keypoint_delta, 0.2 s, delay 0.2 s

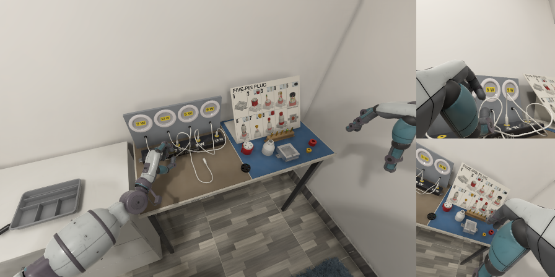R 443 367 333, 0 100 0, -9 0 100, 119, tips 21 -14 152, 30 130 154, 6 130 155. L -153 631 516, 57 41 72, 19 78 -59, 8, tips 24 -38 133, 26 -78 135, 9 -54 93. Base. Head -5 46. Camera 748, 0 72 70, 100 0 0

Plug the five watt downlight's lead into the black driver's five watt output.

R500500500 L522455508480532490509521485t500500500i500500500m500500499 B500500500 E499500
